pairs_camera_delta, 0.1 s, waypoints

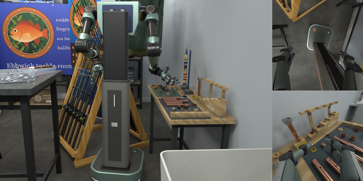R 325 -65 1881, 75 51 -42, -59 24 -77, 32, tips 0 -25 145, 12 24 146, -12 24 147. L -313 -81 2049, 18 98 10, 98 -18 0, 126, tips 0 75 145, 12 -74 147, -12 -74 147. Base. Camera 496, 1 -97 -22

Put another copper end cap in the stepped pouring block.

R: position x=+1 y=+1 z=-3 rotation rx=+0.1 ry=+0.0 rz=+0.3 grip=+1 thumb thumb_x=+0 thumb_y=+0 thumb_z=+0 index index_x=+0 index_y=-1 index_z=-1 middle middle_x=+0 middle_y=+0 middle_z=+0 | L: position x=+1 y=+0 z=-3 rotation rx=+0.4 ry=+0.3 rz=+0.0 | base forward=-70 left=-16 turn_left=-17.8
